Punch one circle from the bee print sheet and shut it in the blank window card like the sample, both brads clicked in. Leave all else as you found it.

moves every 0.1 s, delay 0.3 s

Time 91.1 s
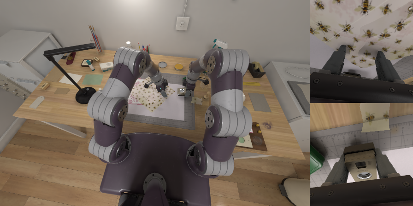C560 R553665367502600500488500401056e551559318 L517671371540591501498500600064e478565328

L499506501502500494500
hold
hold
hold
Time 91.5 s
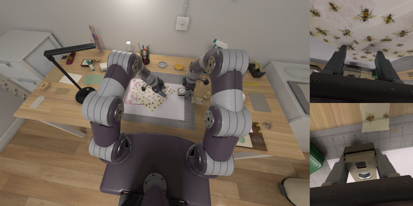C560 R553665368502600500488500401056e551560318 L517670371558581501498500600062e471569329

hold
L500506500501500501500
L500505501499500501500
L500504500
L500503499
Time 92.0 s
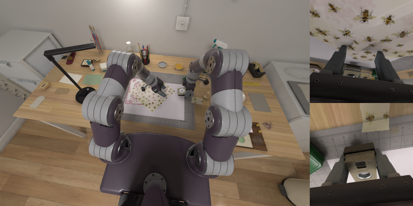C560 R553665368502600500488500401056e551560318 L517670371560580501498501600062e470569330

L499503499499500500500
L499504499
hold
hold
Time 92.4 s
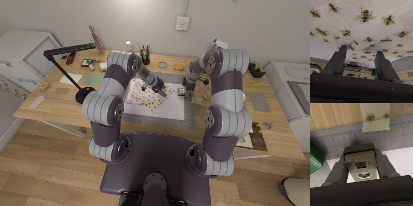C560 R553665367502600500488500401056e551559318 L517670371560580500498501600061e471569329

hold
L500504498500500501500
hold
L500505499
L500505499500500500500
hold
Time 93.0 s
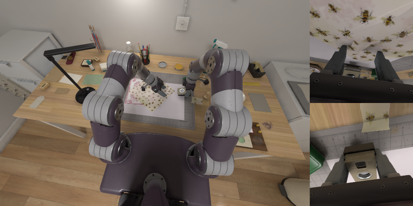C560 R553665367502600500488500401056e551559318 L517670371560580500498501600061e470569329

hold
hold
R499499502 L499498498
R498499505 L498491499500500501513
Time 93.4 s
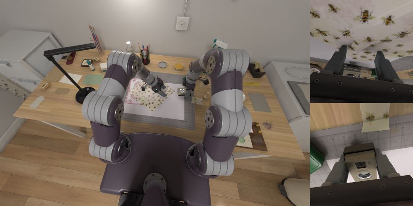C560 R553665368502600500488500401056e551559318 L517670371560580500498501600061e470569330

R497499506 L497489505
R497498504501500501500 L496494509
R498498502 L497503507
R500499500 L499508502
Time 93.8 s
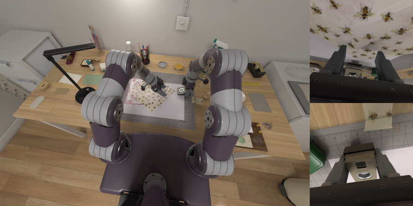C560 R553665369502600499488500401056e551560318 L516668371559580500498501600074e470568328

L500507500
R500499499 L500504499
L500502499
L499503499
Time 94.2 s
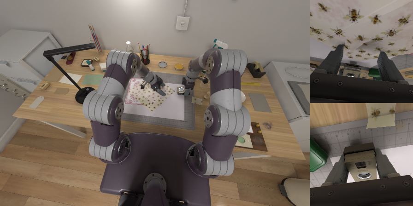C560 R552665370501600500488500401056e551560318 L515669374559580500498501600074e470569330

hold
hold
hold
hold
R499499500
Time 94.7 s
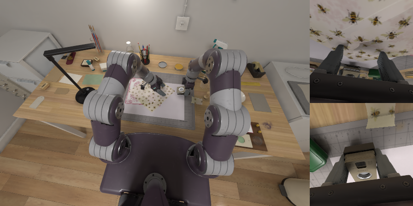C560 R552665370501600500488500401056e551561319 L515670374560580500498501600074e469570331

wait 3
L500504499500500500492
hold
L500504499500500501492
hold
hold
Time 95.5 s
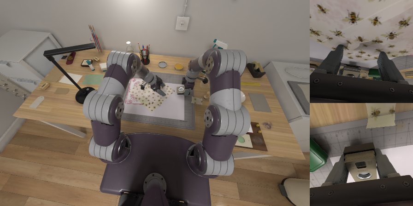C560 R552665370501600500488500401056e551561319 L515670374560580500499501600067e469571331

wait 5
L500504498500500500493
hold
hold
hold
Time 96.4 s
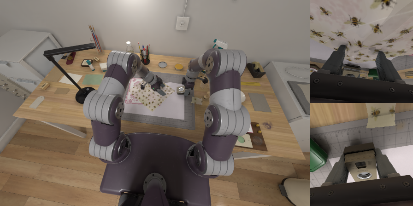C560 R552665370501600500488500401056e551561319 L515670374560580500499501600067e470571331

hold
L500503499
hold
hold
L500503498500500501507
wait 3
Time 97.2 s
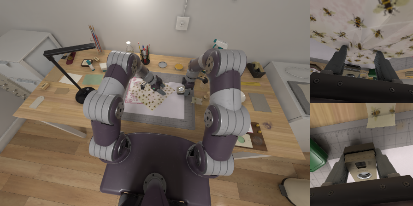C560 R552665370501600500488500401056e551561319 L515670374560580500499501600060e469571331

L500504498500500500507
hold
L500503498
hold
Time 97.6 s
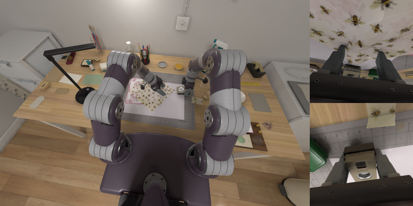C560 R552665370501600500488500401056e551561319 L515670374560580500499501600067e470570331

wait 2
R502500499500501500500 L500497498
R505501499500502500500 L500491498500500501490
R506502499500502500500 L506487499501500500490
R505501498500502500500 L513489499500500500482
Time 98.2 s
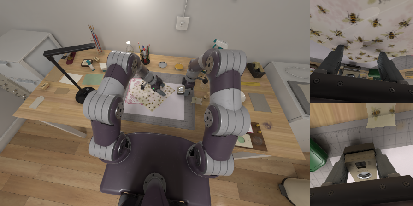C560 R552665370501600500488500401056e551561319 L515670374560580500499501600074e469570331

L519494499
R501500499 L521498499
L519502499
L514505499
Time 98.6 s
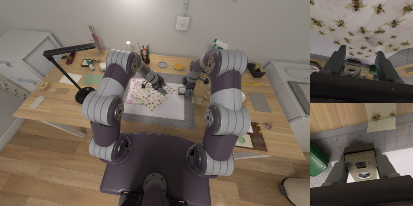C560 R554666370501600500485500401056e552561319 L517667374560580500499501600064e471568329

L507507499
L501509499
L499507500
L500504500
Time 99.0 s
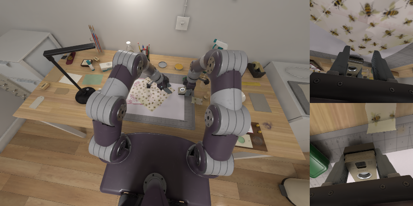C560 R555667370501600500485500401056e552561319 L526667374559581500499501600048e475570329

L500503499
hold
L500504498
hold
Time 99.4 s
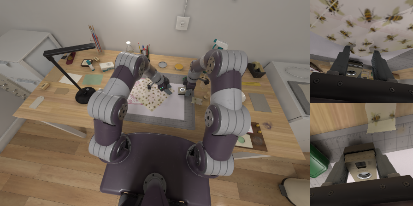C560 R555667370501600500485500401056e552561319 L527670374559580500499501600048e476572330

hold
hold
hold
L500504498500500500495
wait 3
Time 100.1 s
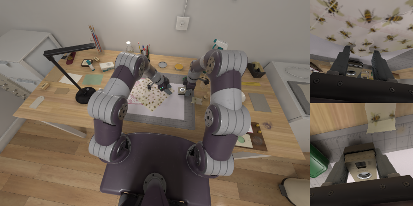C560 R555667370501600500485500401056e552561319 L527670374560580500498501600048e476572330

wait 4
L499503498500500501490
hold
L500504499
hold
